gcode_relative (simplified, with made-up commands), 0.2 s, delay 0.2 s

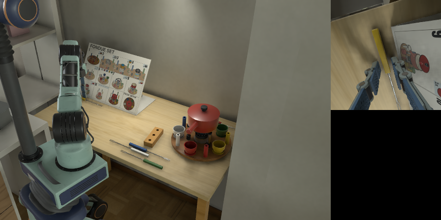R 410 539 26, 2 -8 -100, 98 21 0, 27. Base. Camera -423 -888 997, 61 57 -56, 69 -72 1

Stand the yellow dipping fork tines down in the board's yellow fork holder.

G91 G1 X0.0 Y0.0 Z0.0 A0.0 B0.0 C0.0 S0.0
